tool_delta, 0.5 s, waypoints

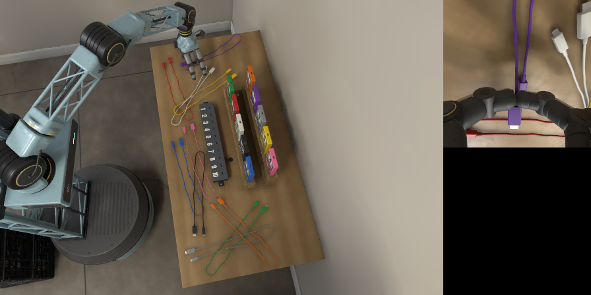R -170 1387 984, -1 97 -23, 54 -19 -82, 0, tips 0 -13 157, 30 105 171, 0 7 160, -30 105 171. Base. Camera 1420, 0 94 35, 100 0 0

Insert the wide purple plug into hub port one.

R411586514498499507500t500506498i500495502m500492496r500491504 B500500500
